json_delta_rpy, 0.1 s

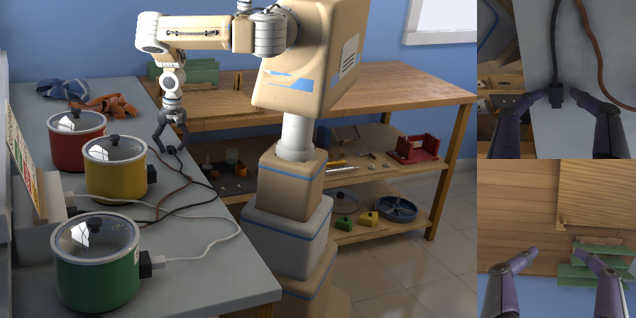R 450 -512 210, 5 -5 -100, 65 76 0, 58, tips 0 -37 146, 0 37 146. L 370 157 19, 4 -3 -100, 64 77 0, 41, tips 0 29 146, 0 -28 147. Base. Camera -420 1415 738, 36 -82 -45, -90 -43 6

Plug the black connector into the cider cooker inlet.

{"left": {"grip": 0.26, "thumb": {"thumb_x": 0.0, "thumb_y": -1.2, "thumb_z": 0.0}, "index": {"index_x": 0.0, "index_y": 1.4, "index_z": 0.0}}}
